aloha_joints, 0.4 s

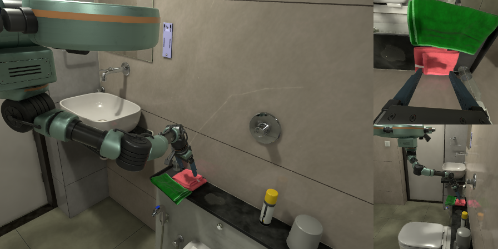R joints 69 76 -102 89 63 -56 33, 572 -184 649, 42 -3 -91, 8 100 0, 70. Torso joints 398. Camera -201 -700 1293, 74 52 -42, 60 -80 7
[1.211, 1.329, -1.783, 1.552, 1.099, -0.983, 0.568, 0.88, 0.398]

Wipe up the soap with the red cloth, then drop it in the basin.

[1.162, 1.274, -1.823, 1.452, 1.068, -0.911, 0.551, 0.88, 0.397]
